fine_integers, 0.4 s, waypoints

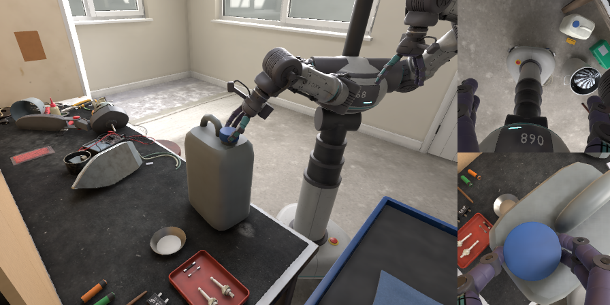R 370 -402 264, 2 -56 -82, -100 -4 0, 39, tips 0 -27 96, 8 24 97, -8 23 97. L 276 -4 360, 0 0 -100, 0 -100 0, 83, tips 0 50 96, 8 -49 97, -8 -49 97. Camera 891 -415 528, -85 2 -52, 1 100 2
37010,-40202,26408,19222,-18413,5922,3909,0,-2691,9607,760,2353,9669,-760,2344,9682,27644,-378,35992,-31416,1,7,8320,0,5004,9598,760,-4933,9671,-760,-4932,9671

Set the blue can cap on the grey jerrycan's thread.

37060,-40183,25334,19216,-18415,5924,2384,0,-1441,9388,760,1300,9448,-760,1388,9464,27624,-342,35980,-31415,1,3,8320,0,5004,9598,760,-4933,9671,-760,-4932,9671
